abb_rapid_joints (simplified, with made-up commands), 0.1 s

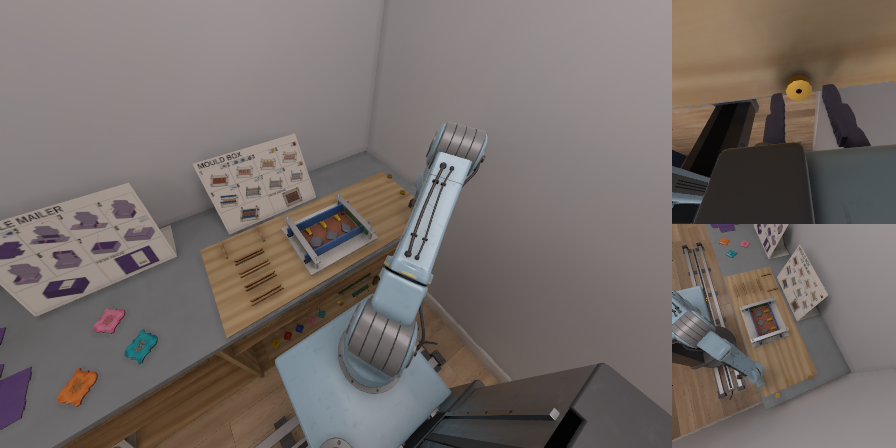R joints 62 54 5 94 -16 39 -67, 348 -476 42, 0 1 -100, 6 -100 -1, 38. Torso joints 523. Base. Head -33 49. Camera 5 142 747, 55 -36 -76, -55 -84 0
MoveAbsJ [61.9,53.6,4.5,93.6,-16.4,38.7,-67.0], v10, fine, tool0;
g_MoveTo 38.4;
Set_torso [522.9];
Set_base [0.0,0.0,0.0];
Set_head [-33.2,49.3];

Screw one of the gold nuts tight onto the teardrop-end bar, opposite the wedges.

MoveAbsJ [61.8,55.0,4.3,93.2,-15.9,37.5,-66.0], v80, fine, tool0;
Set_base [0.0,-0.2,0.0];
